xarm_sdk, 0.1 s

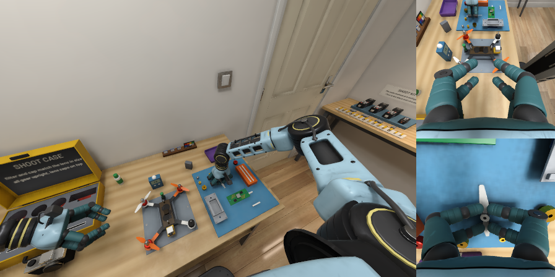R 460 -258 803, 0 1 -100, 2 100 1, 4, tips 19 -10 109, 19 9 108, -19 10 108, -19 -9 107. L 394 193 989, -2 -78 -62, -100 2 0, 26, tips 19 21 131, 19 -21 131, -19 -21 131, -19 21 131. Base. Camera 130 -35 1460, 67 -32 -67, -42 -91 0
right.set_servo_cartesian([460.0, -258.0, 803.1, 179.6, 0.2, 179.1])
right.set_gripper_position(27)
right.move_thumb(18.6, -10.3, 109.3)
right.move_index(18.6, 9.4, 107.7)
right.move_middle(-18.6, 10.4, 108.5)
right.move_ring(-18.6, -9.0, 107.4)
left.set_servo_cartesian([394.0, 193.0, 989.3, -180.0, -51.7, -91.2])
left.set_gripper_position(195)
left.move_thumb(18.6, 20.9, 131.2)
left.move_index(18.6, -20.9, 131.1)
left.move_middle(-18.6, -21.1, 131.4)
left.move_ring(-18.6, 21.1, 131.1)
base.move(0.0, 0.0, 0.0)

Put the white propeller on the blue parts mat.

right.set_servo_cartesian([459.6, -256.9, 799.0, 179.7, 0.4, 179.1])
right.set_gripper_position(0)
right.move_thumb(18.6, -7.6, 107.6)
right.move_index(18.6, 7.9, 106.7)
right.move_middle(-18.6, 7.9, 106.4)
right.move_ring(-18.6, -7.8, 106.5)
left.set_servo_cartesian([393.9, 193.1, 989.2, -180.0, -51.8, -91.2])
left.set_gripper_position(194)
left.move_thumb(18.6, 21.0, 131.3)
left.move_index(18.6, -20.6, 131.4)
left.move_middle(-18.6, -21.7, 131.2)
left.move_ring(-18.6, 21.6, 131.5)
base.move(-0.1, 0.1, 0.0)
